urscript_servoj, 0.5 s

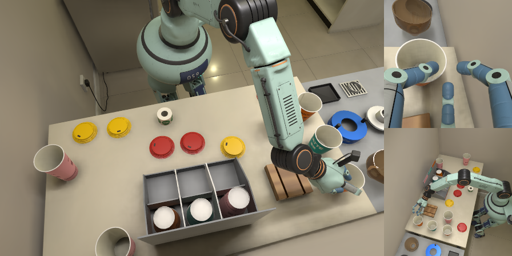R joints 9 53 71 83 44 -17, 742 54 133, 58 60 -56, 64 -76 -15, 30, tips 0 -23 147, 20 11 147, -20 11 146. Torso joints 280. Base. Camera 637 -426 823, -39 28 -88, 58 82 0
servoj([0.1518, 0.9291, 1.2399, 1.4465, 0.7633, -0.2931])
rq_move(202)
set_thumb([0.000, -0.023, 0.147])
set_index([0.020, 0.011, 0.147])
set_middle([-0.020, 0.011, 0.146])
set_torso([0.280])
set_base([0.000, 0.000, 0.0000])

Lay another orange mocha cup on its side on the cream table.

servoj([0.1184, 1.0440, 1.1304, 1.4679, 0.7352, -0.2963])
rq_move(227)
set_thumb([0.000, -0.014, 0.147])
set_index([0.013, 0.007, 0.147])
set_middle([-0.014, 0.008, 0.147])
